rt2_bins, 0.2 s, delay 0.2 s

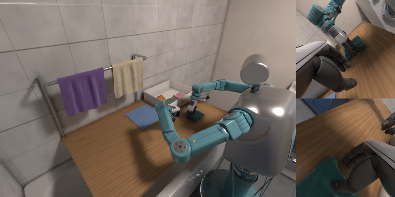R 448 43 36, 1 -20 -98, -7 98 -20, 45, tips 15 16 124, 21 76 126, 4 76 125. L 462 230 102, 2 -24 -97, -8 97 -24, 28, tips 15 -25 124, 21 -68 125, 4 -69 125. Base. Camera -18 922 762, 64 -57 -51, -67 -74 -1

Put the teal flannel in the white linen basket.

0 128 129 128 129 128 128 137 128 128 128 128 128 128 128 128 128 128 128 128 128 128 128 180 128 128 128 128 128 128 128 128 128 128 128 128
